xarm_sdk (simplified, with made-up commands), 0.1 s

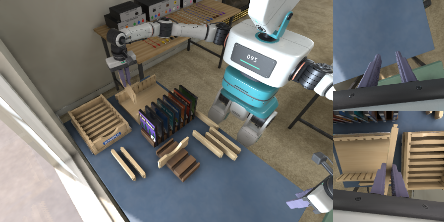R 573 -410 1035, -2 -4 -100, 98 -21 -1, 13. L 478 437 1008, -3 -13 -99, -98 22 0, 38. Base. Camera 917 279 1693, -43 -48 -77, -74 68 -1
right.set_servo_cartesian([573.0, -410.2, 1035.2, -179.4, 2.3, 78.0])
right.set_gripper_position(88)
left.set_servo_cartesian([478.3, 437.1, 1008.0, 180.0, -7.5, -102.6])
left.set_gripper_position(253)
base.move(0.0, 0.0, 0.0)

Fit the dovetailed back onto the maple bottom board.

right.set_servo_cartesian([571.9, -433.3, 989.3, -179.6, 2.8, 85.2])
right.set_gripper_position(3)
left.set_servo_cartesian([478.5, 437.3, 1008.1, 180.0, -7.4, -102.6])
base.move(0.1, 0.0, 0.0)
